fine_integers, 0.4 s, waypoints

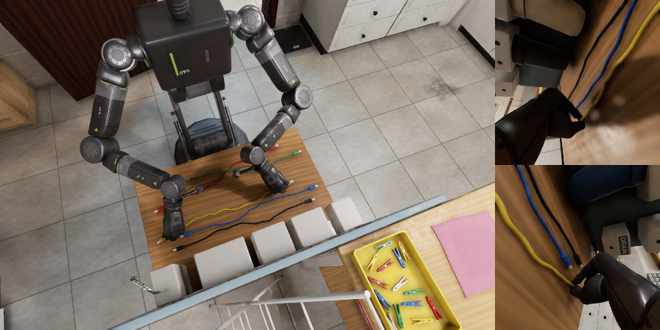R 556 -284 19, 5 -51 -86, 100 6 2, 0, tips 15 37 125, 17 53 126, 6 44 71, -9 40 62, -21 40 56. L 527 188 19, -1 52 -85, -100 -6 -2, 0, tips 14 -38 125, 16 -54 126, 6 -44 70, -10 -40 62, -21 -40 56. Base. Camera 777 -79 1048, -35 15 -93, 35 94 2
55580,-28352,1853,18483,19525,-4889,0,1488,3744,12516,1669,5328,12616,633,4370,7072,-949,4010,6215,-2112,3957,5585,52697,18753,1852,-19685,18511,5316,0,1425,-3834,12529,1609,-5443,12640,610,-4356,6961,-964,-4041,6185,-2088,-4016,5573,0,0,0

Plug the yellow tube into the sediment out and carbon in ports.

54764,-27965,5402,18484,19513,-4862,0,1687,5545,11916,1969,3529,11916,634,4373,6578,-995,4060,5791,-2087,4059,5260,51937,18405,5329,-19690,18497,5291,2,1626,-5628,11932,1910,-3546,11940,611,-4360,6477,-959,-4085,5757,-2106,-4062,5311,0,-15,1
